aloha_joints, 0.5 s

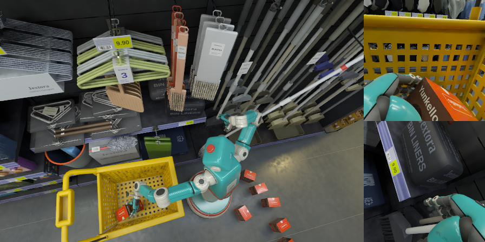R joints 152 56 -63 120 -69 116 -111, 278 -152 868, 0 0 -100, 100 0 0, 63, tips 10 -8 81, 14 69 82, 3 70 83, -8 70 80, -19 69 68. L joints 100 75 -127 66 -130 86 21, 252 559 557, 12 83 -55, 99 -16 -3, 63, tips 9 6 81, 14 -71 81, 3 -70 82, -9 -69 80, -19 -67 69. Torso joints 28. Camera 81 389 1880, 31 -32 -90, -62 -79 7
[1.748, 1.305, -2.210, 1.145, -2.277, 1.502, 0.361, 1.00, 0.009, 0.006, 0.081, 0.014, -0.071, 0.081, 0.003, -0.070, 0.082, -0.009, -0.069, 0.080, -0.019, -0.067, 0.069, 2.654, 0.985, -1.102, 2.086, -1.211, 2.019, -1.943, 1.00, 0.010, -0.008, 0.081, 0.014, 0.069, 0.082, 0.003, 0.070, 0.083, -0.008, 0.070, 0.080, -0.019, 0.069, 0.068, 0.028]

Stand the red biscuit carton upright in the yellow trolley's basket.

[1.739, 1.310, -2.215, 1.260, -2.310, 1.592, 0.484, 0.81, 0.009, -0.001, 0.082, 0.014, -0.065, 0.083, 0.003, -0.068, 0.083, -0.008, -0.064, 0.081, -0.019, -0.067, 0.069, 2.654, 0.985, -1.103, 2.086, -1.211, 2.019, -1.942, 1.00, 0.010, -0.008, 0.081, 0.014, 0.069, 0.082, 0.003, 0.070, 0.083, -0.008, 0.070, 0.080, -0.019, 0.069, 0.068, 0.028]
